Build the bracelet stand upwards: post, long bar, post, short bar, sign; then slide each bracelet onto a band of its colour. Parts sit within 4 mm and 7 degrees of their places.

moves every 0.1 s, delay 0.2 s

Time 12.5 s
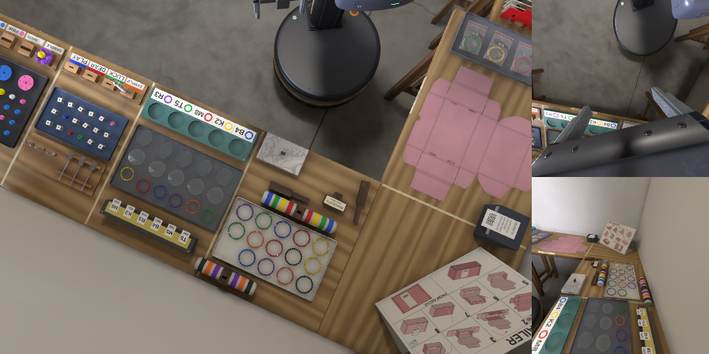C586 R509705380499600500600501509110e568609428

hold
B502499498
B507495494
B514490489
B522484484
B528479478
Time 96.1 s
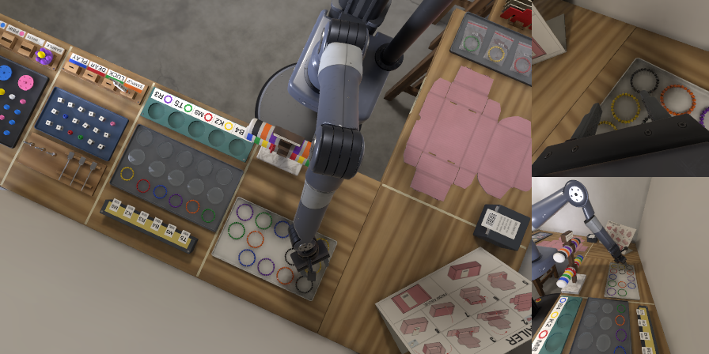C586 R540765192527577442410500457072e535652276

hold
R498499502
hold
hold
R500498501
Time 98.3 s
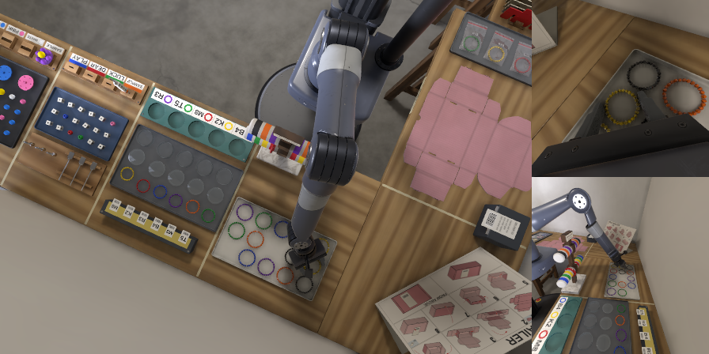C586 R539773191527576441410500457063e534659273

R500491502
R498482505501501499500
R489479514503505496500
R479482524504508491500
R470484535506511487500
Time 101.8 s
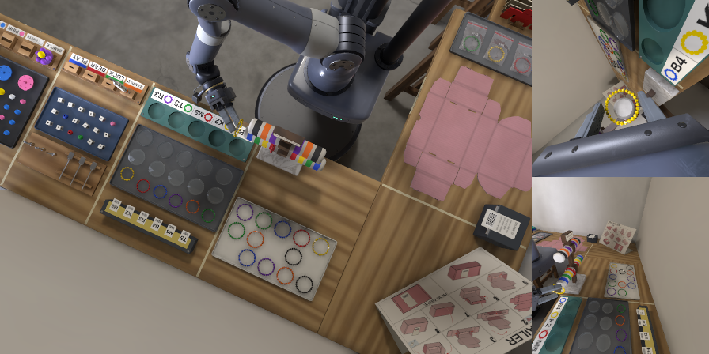C586 R476744308545527415518591538063e474648356

hold
hold
R505499498
R509499496
R512499495500500501500
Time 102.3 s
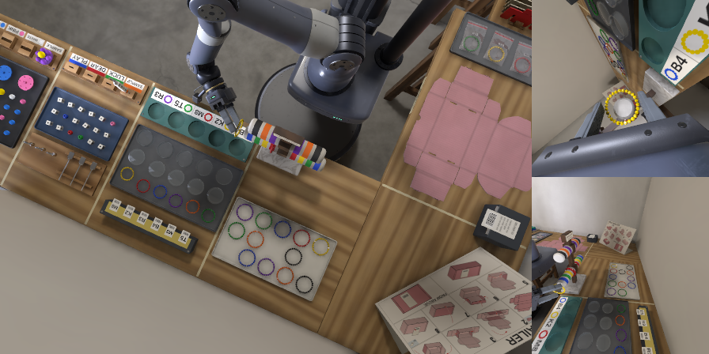C586 R476744308545527415518591538063e474647356

R512500495
R511500495
R511499495
R514499494
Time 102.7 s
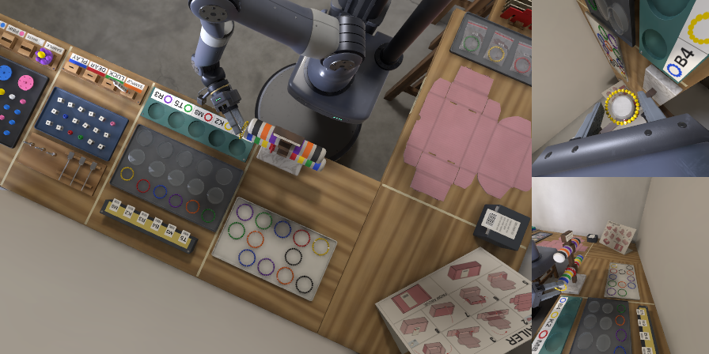C586 R481744306544527415517591538063e475646355

R516500493
R518500492
R519500492
R521499491
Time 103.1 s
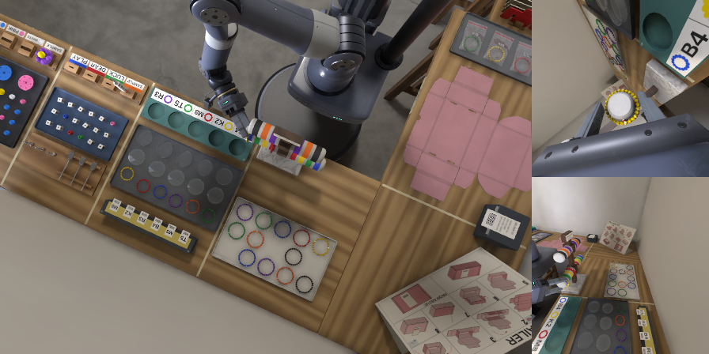C586 R487744303544527415517591538063e476645352

R520499491
R518500492
R514500494
R508500497
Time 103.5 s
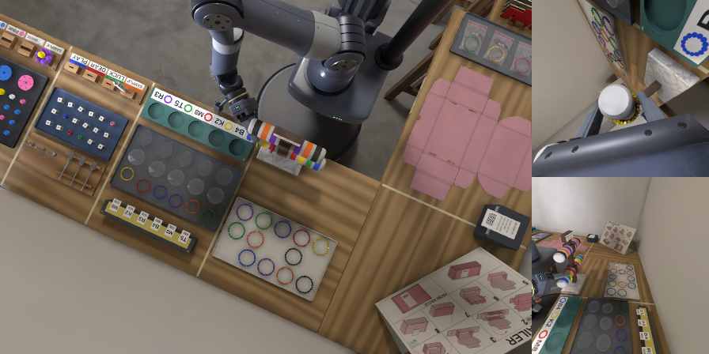C586 R496744298544527415517591538063e477644348

R503499499
hold
hold
R500500501500500500513
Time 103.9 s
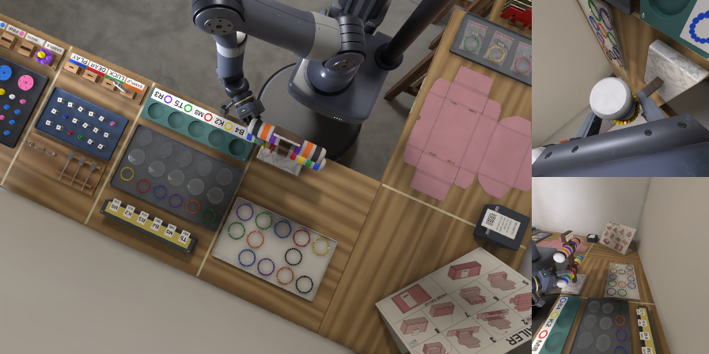C586 R498744297544527415517591538063e477644347

hold
hold
hold
R499500500
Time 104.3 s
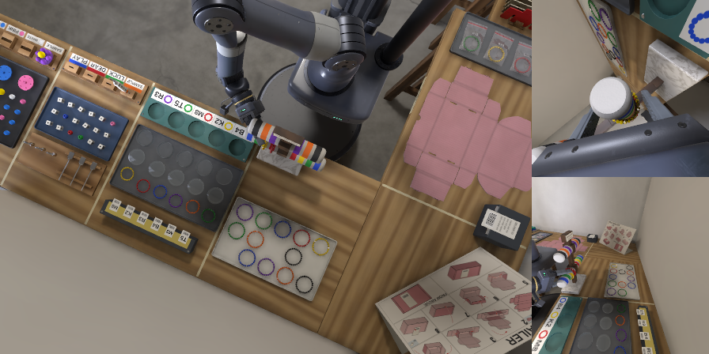C586 R498744298544527415517591538076e477644348

R491500504
R482500509
R475500512
R470499513
R470499512500499501500
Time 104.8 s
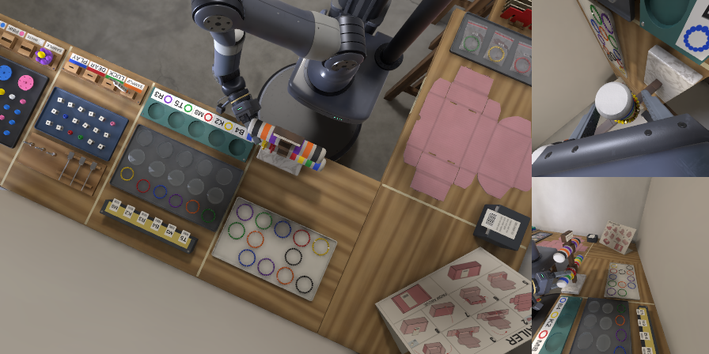C586 R493744300544527415517591538076e476644351

R472500508500498503500
R476500497499495509500
R482500485497492515497
R487500474496489519500
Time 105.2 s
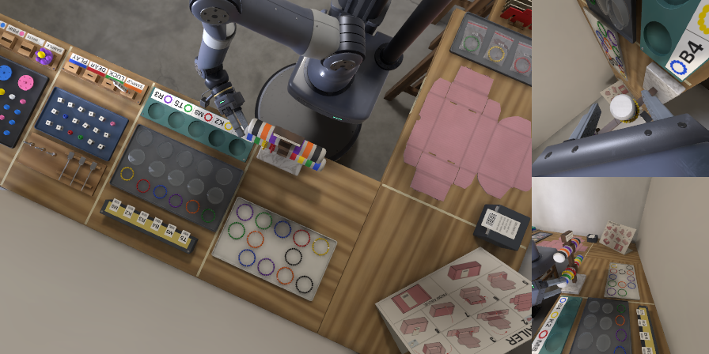C586 R480744305546529416513591538076e475646353

R491500469495488521500
R495501465495487522500
R498502462495486522500
R501503460495486522500
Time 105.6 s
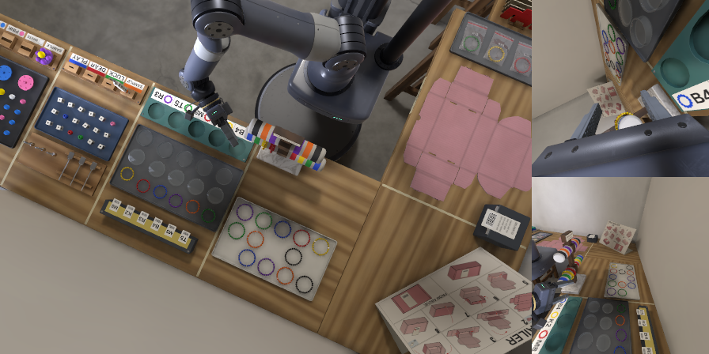C586 R474744293550538422480592532073e478644341

R502504460495486522500
R502504460495486522500
R502504459495486522500
R502504459495486522500
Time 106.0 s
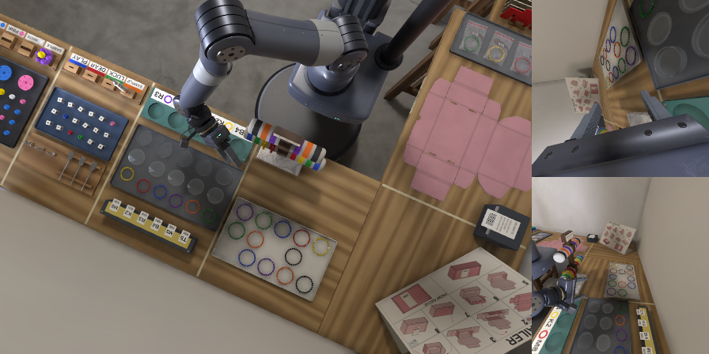C586 R474746275552550430444581517073e483642327

R502505458494486522500
R502507459494486521500
R501509459494486521500
R501510459494486521500
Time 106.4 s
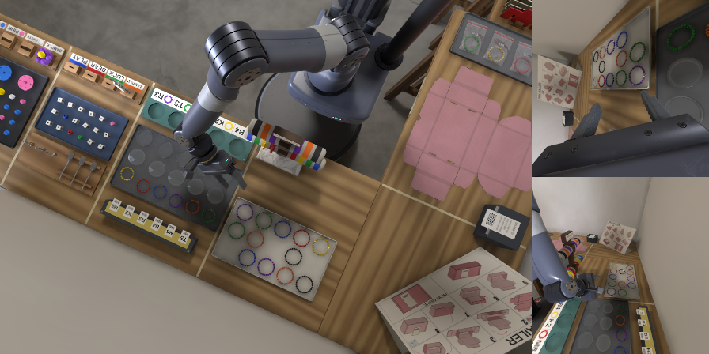C586 R475748257547561437419559497073e488642315

R500512458494486521500
R499515458495486521500
R499517461495486521500
R499518466495487519500
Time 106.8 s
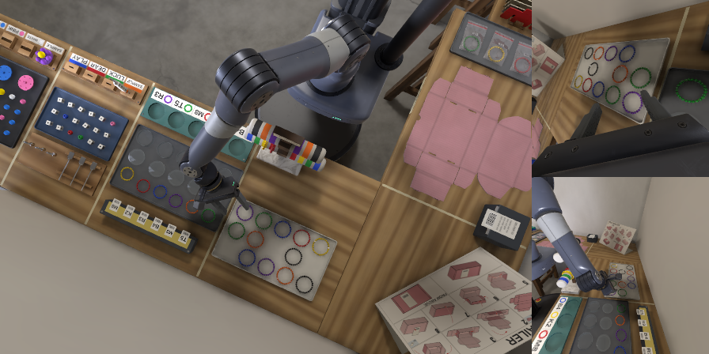C586 R474753238540570441408530474073e493647304

R499519471496489516500
R499518480497493511500
R499515490498496506500
R499508497
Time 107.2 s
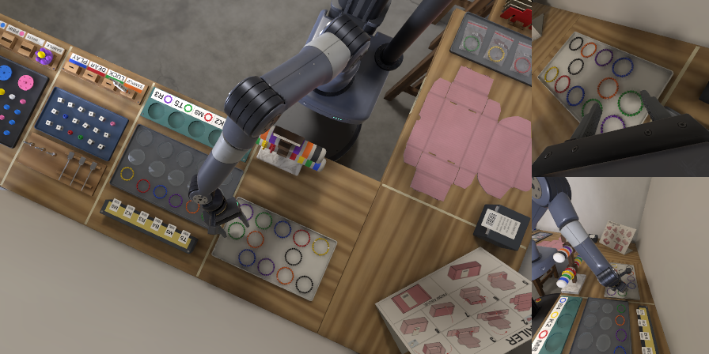C586 R474762223531576444410503456073e495654295

R500502500
hold
hold
hold
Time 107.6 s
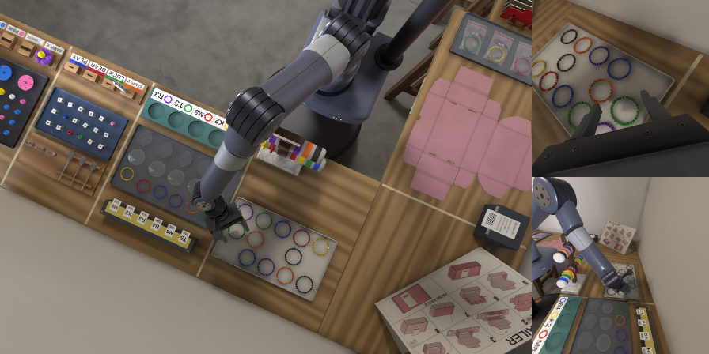C586 R473765222530577443411500454073e495656294

hold
hold
R500498502
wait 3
R500507502
R499513503
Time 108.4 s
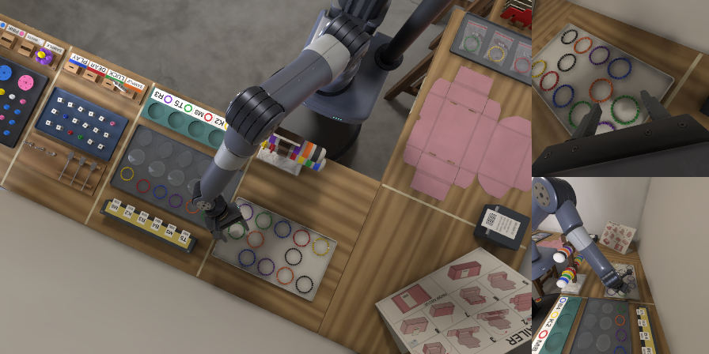C586 R473765222530577443411500454073e495656295

R499515502
R500513501
R501511501
R500508501
